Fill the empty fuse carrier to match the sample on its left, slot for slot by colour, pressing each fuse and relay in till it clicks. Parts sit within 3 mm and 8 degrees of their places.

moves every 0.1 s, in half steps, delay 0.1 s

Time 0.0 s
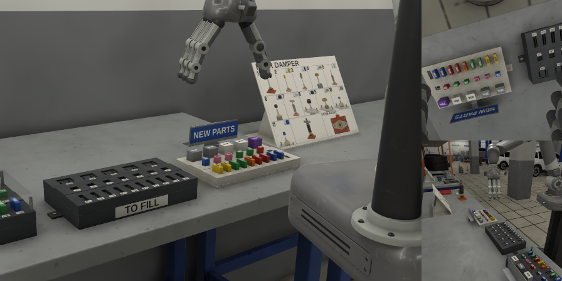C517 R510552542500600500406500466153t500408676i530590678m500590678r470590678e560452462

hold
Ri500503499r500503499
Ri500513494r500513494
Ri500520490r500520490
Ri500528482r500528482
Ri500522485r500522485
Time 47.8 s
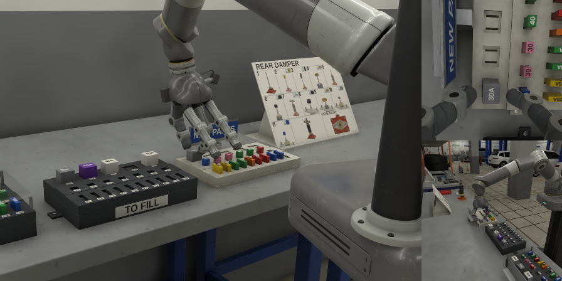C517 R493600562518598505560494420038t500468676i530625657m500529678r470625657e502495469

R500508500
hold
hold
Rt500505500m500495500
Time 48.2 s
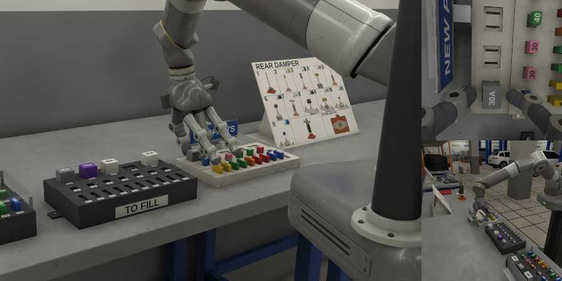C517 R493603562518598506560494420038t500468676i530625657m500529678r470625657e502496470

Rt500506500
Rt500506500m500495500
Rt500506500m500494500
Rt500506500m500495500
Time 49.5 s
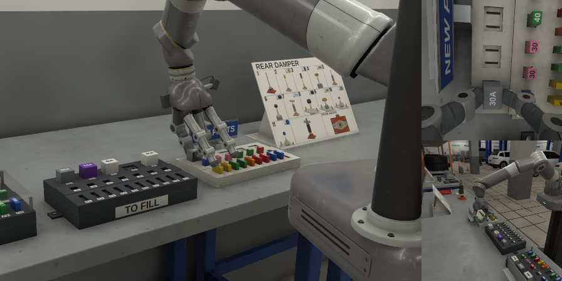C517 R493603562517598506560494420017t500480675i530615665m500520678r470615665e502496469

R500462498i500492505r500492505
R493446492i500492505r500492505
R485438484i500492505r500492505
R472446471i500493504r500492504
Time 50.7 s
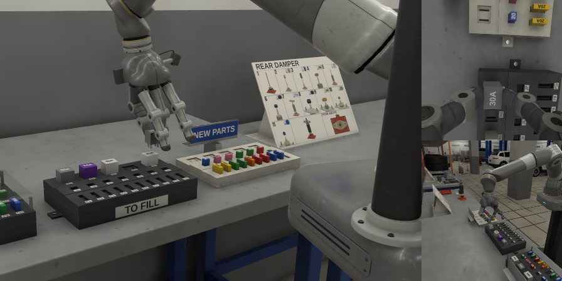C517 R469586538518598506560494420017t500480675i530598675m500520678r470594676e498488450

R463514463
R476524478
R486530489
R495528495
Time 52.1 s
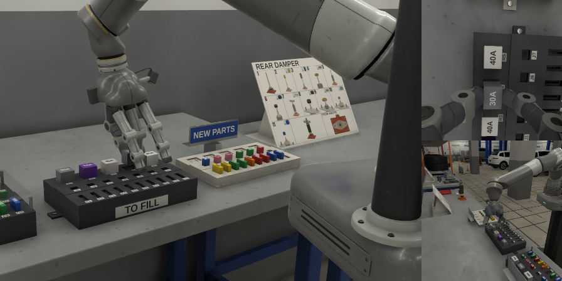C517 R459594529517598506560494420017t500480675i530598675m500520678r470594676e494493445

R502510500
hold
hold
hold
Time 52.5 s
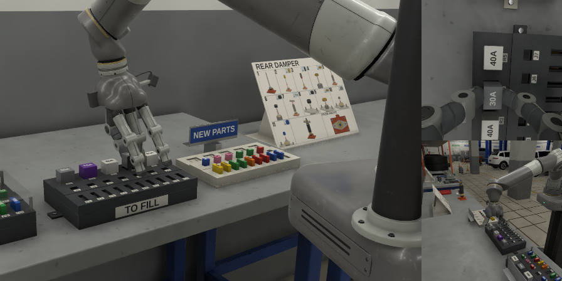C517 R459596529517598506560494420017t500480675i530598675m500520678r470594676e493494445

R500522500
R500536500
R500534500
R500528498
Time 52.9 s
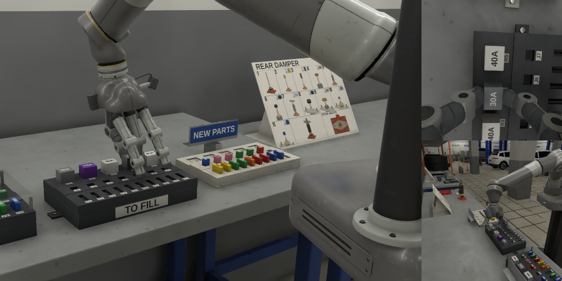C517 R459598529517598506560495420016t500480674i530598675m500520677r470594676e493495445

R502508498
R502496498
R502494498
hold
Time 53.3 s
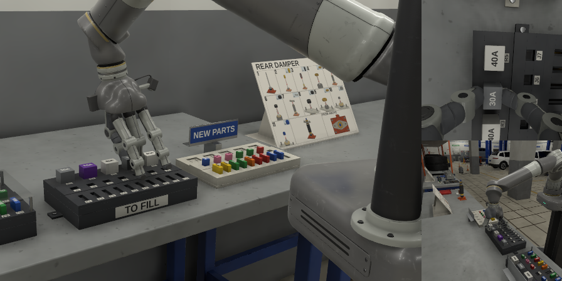C517 R459598529518598505560494420017t500480675i530598675m500519677r470594676e493495446

hold
Rt500527487m500459478
Rt500509497m500485495
R500494500t500499500m500501500
R500490500t500498500m500502500
R502484500t500497499m500503499
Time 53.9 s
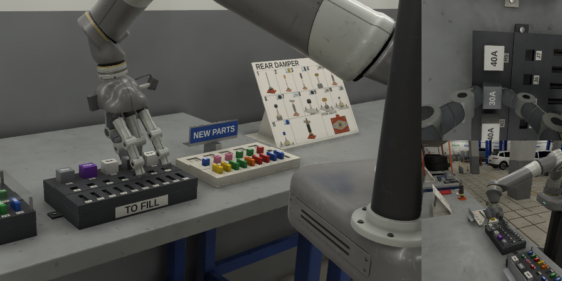C517 R459598529518598506560494420019t500478676i530598675m500520678r470594676e493494445

R502476500t500497499m500503499
R500472500t500495500i500513492m500504500r500514493
R500470500i500516490r500517491
R509478504i500516490r500521488
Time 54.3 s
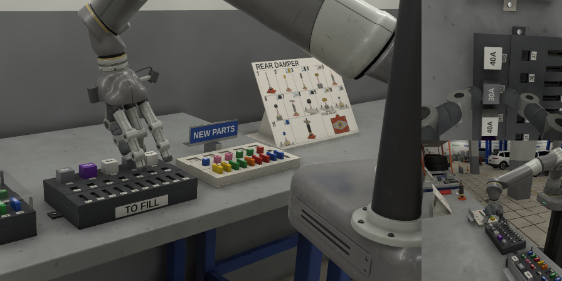C517 R459593529517598506560494420027t500475675i530600674m500524677r470596675e494492445

R520486511500500502500i500515489r500515490
R534492520497500505500i500512491r500512491
R551494530497500505500r500509493
R566498535497500505500i500505496
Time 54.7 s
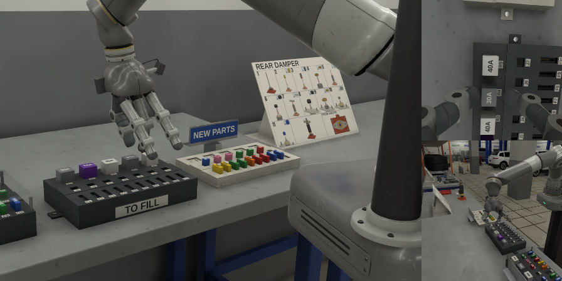C517 R463589532515599505560495420031t500472675i530620661m500526678r470618662e497488446

R575498541498500508500
R578498544498500508500r500501499
R578498544497500505500
R578500544497500505500
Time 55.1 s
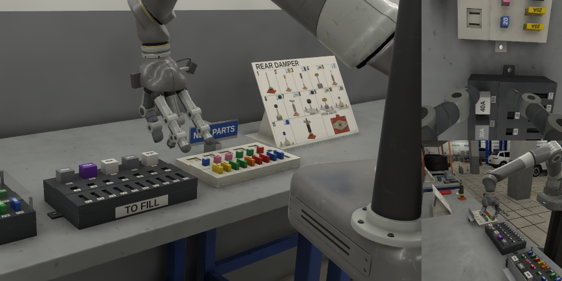C517 R479589540510599503560496420031t500472675i530624657m500526678r470624657e503483452

R578500544497500505500
R577498542497500505500
R571500540499500506500
R560506534499500506500
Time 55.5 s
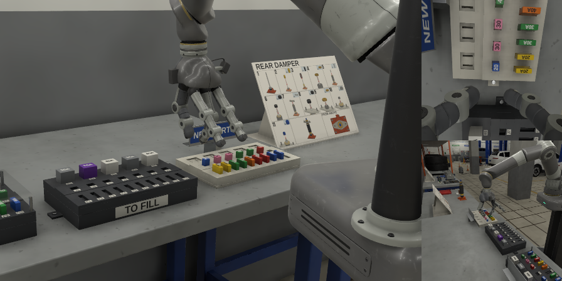C517 R497589550506600500561497421031t500472675i530624657m500526678r470625657e510479461

R546510525499500506500
R529518517499500504500
R514524509500500502500
R505524503500500502500
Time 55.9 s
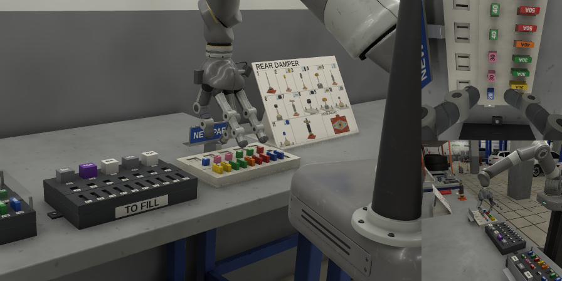C517 R507591556502600499561498421031t500472675i530624657m500526678r470625657e515479468

R502518500
R502510500500500500500
hold
hold
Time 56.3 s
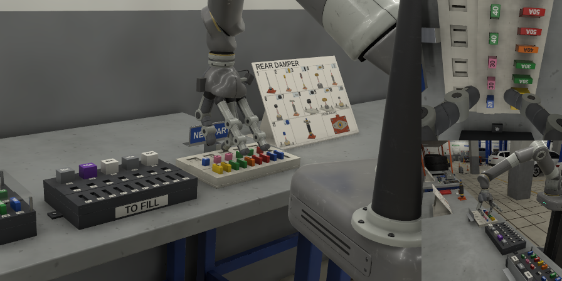C517 R508595556501600499561498421031t500472675i530624657m500526678r470625657e514480470

hold
R500506498t500504500m500495500
R500516498
R500520500
R500520500t500500501m500499500
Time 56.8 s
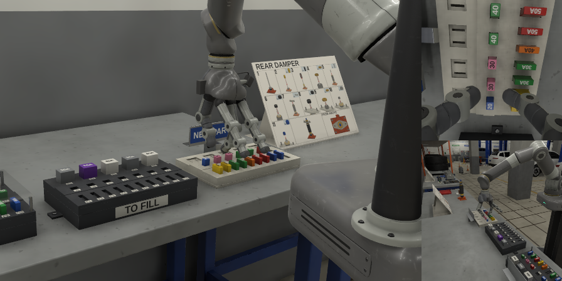C517 R508597556501600499561498421026t500474675i530624657m500523678r470625657e514481470

R500520500t500507498i500499501m500488496r500497503
R500518500t500502500i500500499m500499500r500499500
R500514500t500507498i500499501m500490497r500497502
R500510500t500499501i500502498m500505502r500501499
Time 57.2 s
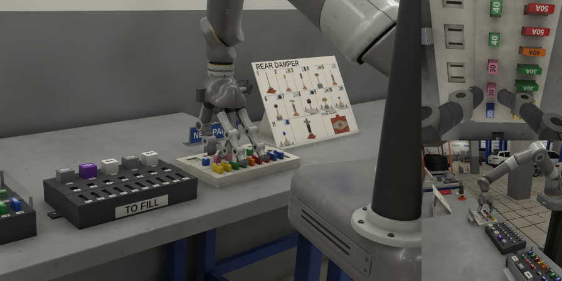C517 R508601556501600499561498421015t500478675i530623658m500516676r470624658e513483472

Ri500504496r500505496
Ri500503497r500505496
Ri500503497r500504497
hold
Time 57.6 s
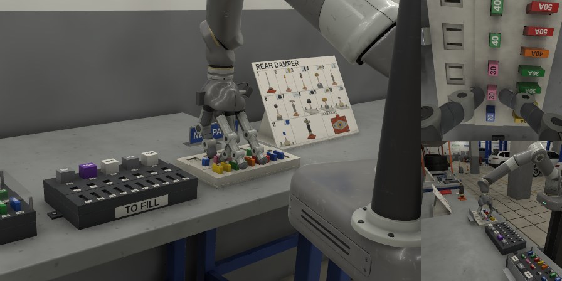C517 R508603556501600499561498421018t500478675i530623659m500519678r470623659e513484472

Rt500504500i500503497m500496500
hold
Rt500504500m500495500
Rt500504500i500503497m500495500
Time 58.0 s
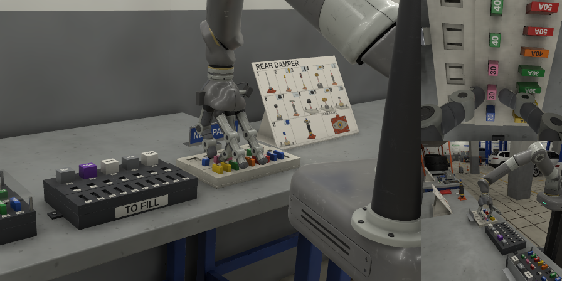C517 R508603556501600499561498421015t500480676i530622660m500518678r470624657e513484472

Rt500504500m500495500
Rt500504500m500499500
Rt500512495i500502498m500481491r500497503
Rt500524487i500499501m500462477r500493506
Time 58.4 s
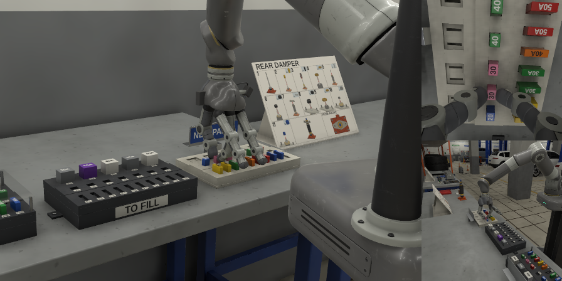C517 R508603556501600499561498421009t500483676i530621661m500515679r470625657e513484472

Rt500533480i500495504m500449464r500493506
R502498500i500493506m500451465r500492506
R502492500t500532481i500492506m500450465r500492506
R500478500i500493505r500492506
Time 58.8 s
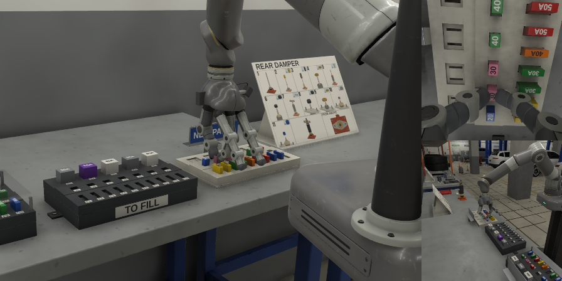C517 R508603556501600499561498421005t500486674i530616664m500513677r470618663e513484472

R498464498i500495503r500492505
R492456492r500492505
R483456484i500501499r500492505
R469464473498500498500r500492505
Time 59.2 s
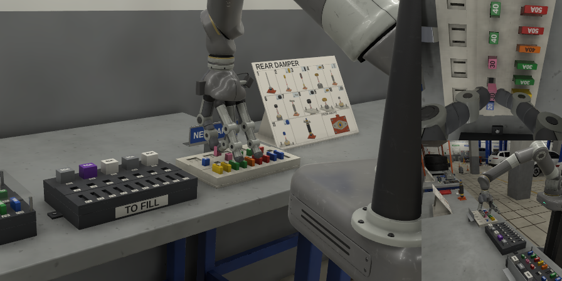C517 R507596556501600499561499421005t500486674i530604672m500513677r470608670e514480469

R453474461r500492504
R438486447
R430494439496500499500
R426498436r500496501
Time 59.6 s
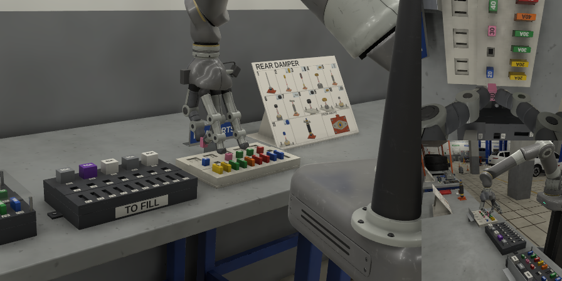C517 R497590547502600498561498421005t500486674i530603673m500513677r470598675e512477461

R426500436498500498500
R426500436498500498500
R426500436
R426500438498500500500
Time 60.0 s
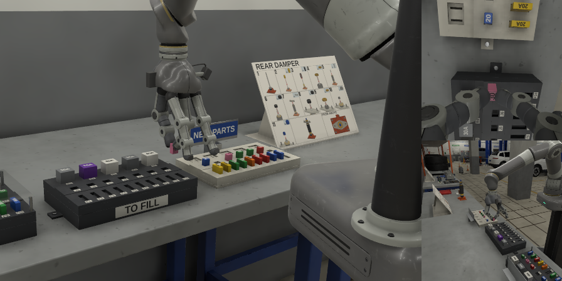C517 R482589535503600497561496421005t500486674i530603673m500513677r470594676e507477451

R426500436
R427500434496500499500
R426500436
R426500436
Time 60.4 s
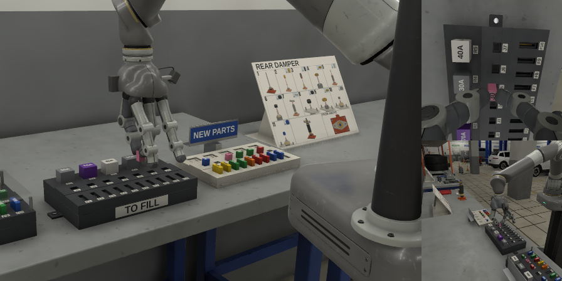C517 R463589518504600495561494421005t500486674i530603673m500513677r470594676e503479442

R428500437498500500500
R430500439
R433502442498500500500
R443504450
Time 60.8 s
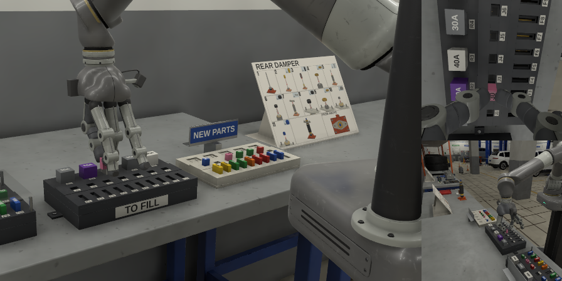C517 R447589505504600494561493421005t500486674i530603673m500513677r470594676e499483435

R457508464498500500500
R474514478
R486520489
R495520495
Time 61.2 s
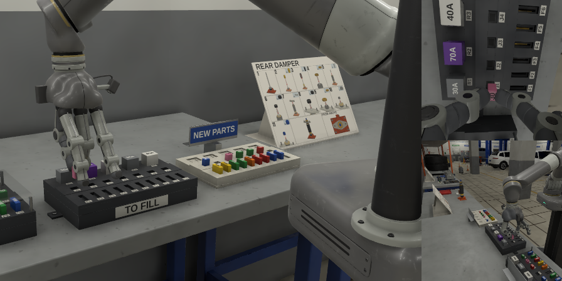C517 R437591496506600493561491421005t500486674i530603673m500513677r470594676e495487432

R500518500
R502510502
R502504500
hold
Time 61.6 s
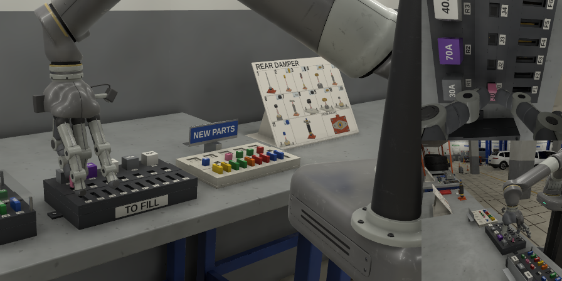C517 R436595496505600493561491421005t500486674i530603673m500513677r470594676e494489432

hold
R500500500502500502500
R498504500503500503500
R498506500
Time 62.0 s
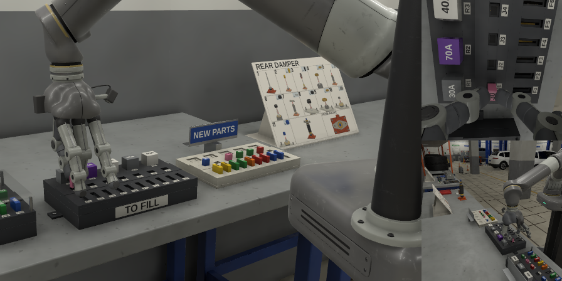C517 R436595495504600494561492421005t500486674i530603673m500513677r470594676e494489432

R500506500502500500500
R502506500
R500504500
R500502500
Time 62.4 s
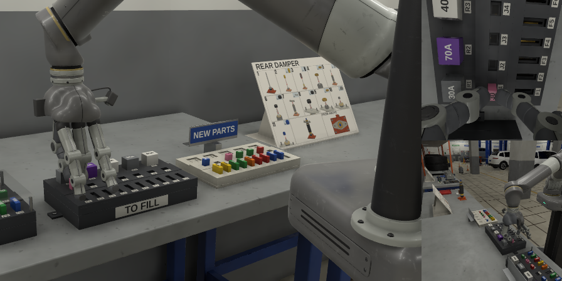C517 R436597495504600495561494421005t500486674i530603673m500513677r470594676e494489431

hold
hold
R500516500
R500530500
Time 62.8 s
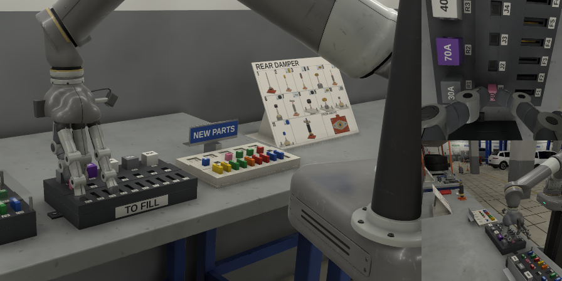C517 R436597495504600495561494421005t500486674i530603673m500513677r470594676e494489431

R502528500
R502524500
R500510498
R500496498
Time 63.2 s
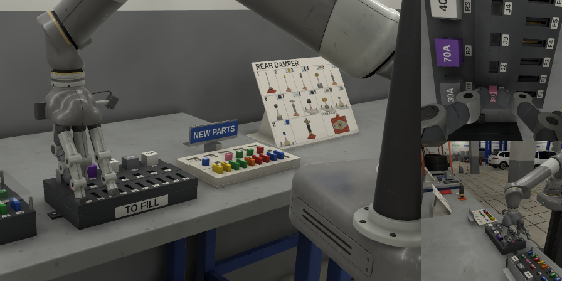C517 R436598496503600495561494421004t500487674i530603673m500514677r470594676e494490431

R500494500
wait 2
Rt500517492i500503498m500472486
Rt500499500i500501500m500499500
R500494500t500498500m500501500
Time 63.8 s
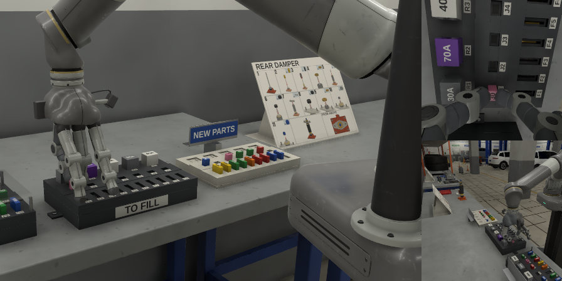C517 R436598495504600495561494421005t500486674i530603673m500514677r470594676e494489431

R500490500t500498500m500502500
R500480500t500497499m500502499
R502470500t500497500m500503500r500502499
R511470507t500497501i500510494r500513494
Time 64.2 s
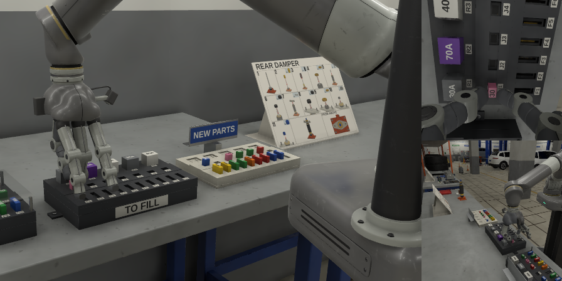C517 R436595495504600495561494421010t500483674i530603673m500516678r470594676e494488431

R521476517t500497501i500513491m500503500r500520489
R536484531t500497501i500516489m500502500
R550488544t500497501i500511491r500516489
R565492556502500500500i500508493r500512491
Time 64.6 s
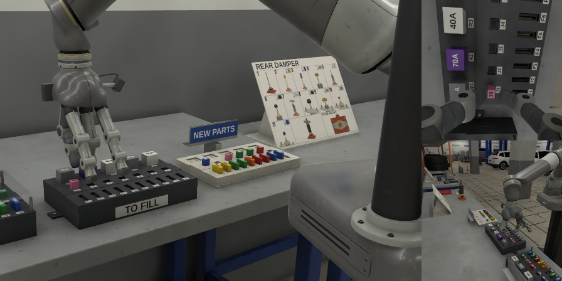C517 R441590499504600495561494421017t500480675i530615665m500520678r470611667e497484432

R576496564i500505496r500510493
R579500567i500508493
R579500567500500500500i500505496r500502498
R581500567t500499500i500503497
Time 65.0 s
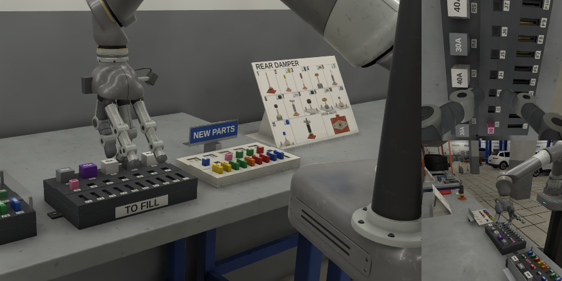C517 R457589513503600496561495421019t500478676i530622659m500520678r470624657e502480438

R579498567r500502498
R579500567502500500500r500503497
R579500567i500503497
R579500567r500505496
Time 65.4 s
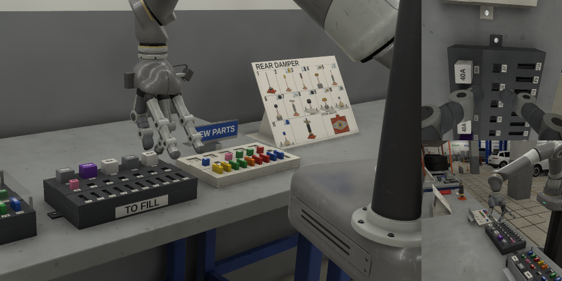C517 R475589528502600497561496421020t500478676i530622659m500520678r470621660e506477447

R579498567502500500500
R579500567r500504496
R579500567r500501499
R579500567
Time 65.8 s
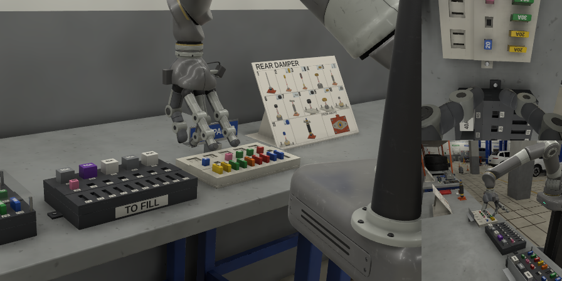C517 R492589543502600497561497421020t500477676i530622659m500520678r470625657e511476458

R579498567502500500500
R578500564
R572502561
R559510550
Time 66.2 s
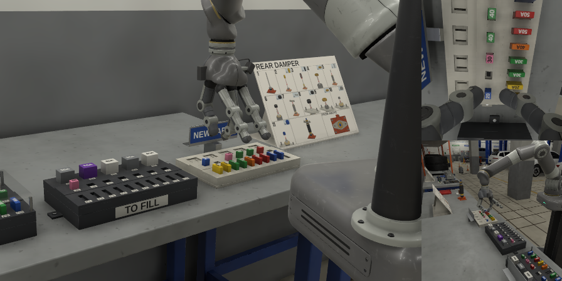C517 R510589558502600498561497421020t500477676i530622659m500520678r470625657e516478470

R545518539502500502500
R530532523
R517542514
R505544505
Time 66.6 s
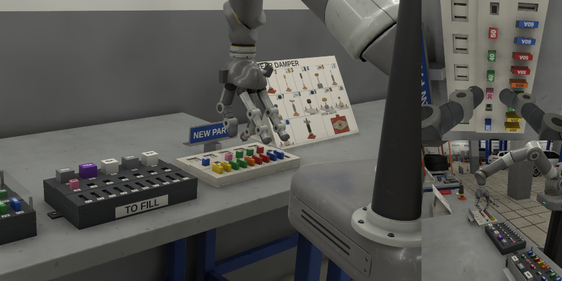C517 R521593566501600498561498421020t500477676i530622659m500520678r470625657e520482478

R500540500
R502528500
R502518500
R500510500
